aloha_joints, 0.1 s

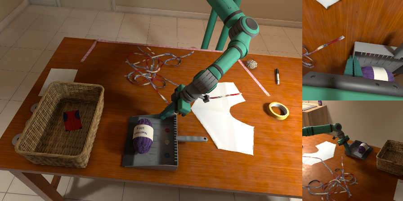R joints -95 67 91 86 -92 -71 57, 536 395 38, 34 -35 -87, 71 71 -1, 2. Camera 973 759 799, -45 -47 -76, -76 65 5
[-1.655, 1.162, 1.585, 1.503, -1.600, -1.240, 1.003, 0.02]

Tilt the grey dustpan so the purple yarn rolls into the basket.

[-1.659, 1.204, 1.583, 1.547, -1.608, -1.241, 0.962, 0.00]
